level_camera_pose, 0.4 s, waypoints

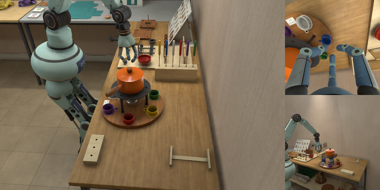R -96 697 1206, 8 100 -6, 80 -3 61, 26, tips 0 -22 146, 18 11 146, -18 10 146. Base. Camera 882, -2 62 79, 100 3 0
R476674551508600494580497561026t500500500i500500500m500500500 B500500500

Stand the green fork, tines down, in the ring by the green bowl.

R494661562508599494598493520027i501501500m499500500
